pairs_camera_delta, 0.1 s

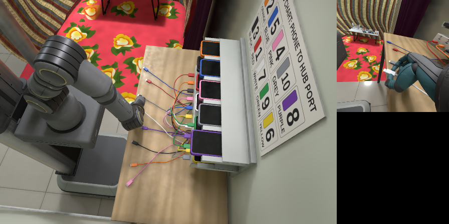R -153 -33 924, -43 13 89, 58 -72 38, 3, tips 15 26 90, 15 48 92, 6 36 59. Base. Camera 832, 4 -46 -89

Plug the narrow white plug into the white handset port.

position x=+0 y=-1 z=-1 rotation rx=+0.1 ry=-0.1 rz=+0.0 grip=-3 thumb thumb_x=+0 thumb_y=+4 thumb_z=-1 index index_x=+0 index_y=-3 index_z=-2 middle middle_x=+0 middle_y=+0 middle_z=-3 | base forward=+0 left=+0 turn_left=+0.0
